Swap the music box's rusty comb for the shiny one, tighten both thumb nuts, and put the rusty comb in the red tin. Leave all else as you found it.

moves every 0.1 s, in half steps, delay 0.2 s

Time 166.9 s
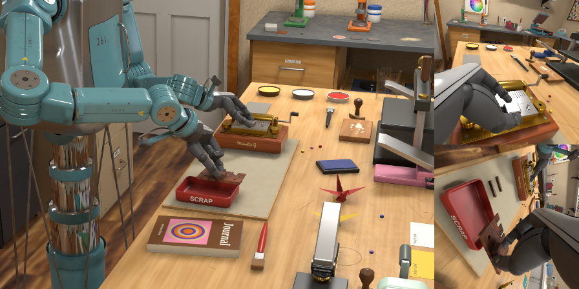C521 R505660625554582480527506596008t516530624i516562626m507545563e408607590 L526665723576563484477503403017t516475624i515432626m506455564e443649764

Lm500500506
L498488501m500500503
L500472500t500501500i500499499m500500502
L504464495503506500500t500502500m500500502e514498502
L509464491506512498500i500499500e519498509
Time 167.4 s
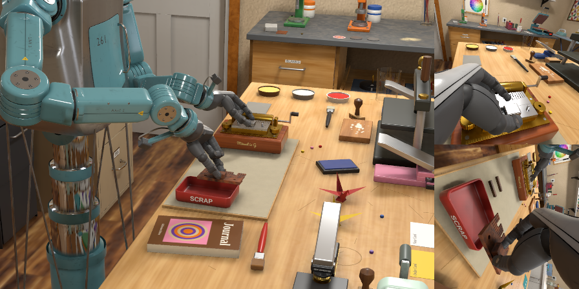C521 R505660625554582480527506596008t516530624i516562626m507545563e408607590 L526662723576563484477503403019t515477624i515429626m506455571e443649764

L515472487510520497500m500501501e520498517
L520484480513530498500m500501501
L522490476515534497500
L522490476516534495500
L522490476515534497500m500500501
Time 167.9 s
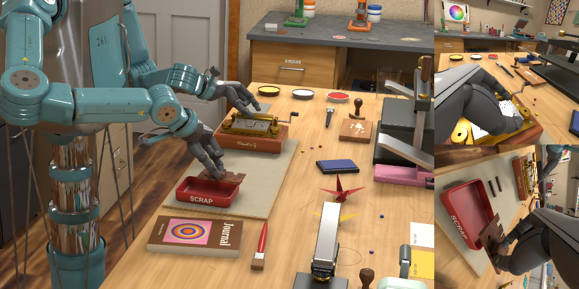C521 R505660625554582480527506596008t516530624i516562626m507545563e408608590 L530656719573563474458513410021t515478624i515428626m506456573e448648768

L523490478515534497500
L523490478515534497500
L523492478515534497500
L522490476515532497500e534484530
L522490476515532497500
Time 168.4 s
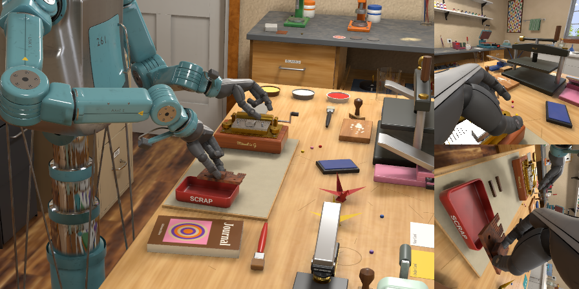C521 R505660625554582480527506596008t516530624i516562626m507545563e408608590 L536654712565566462433526431021t515478624i515428626m506456574e455646776

L523490478515534497500
L522492479516534498500
L521492482516534498500
L521492482515534497500
L520492483515534497500
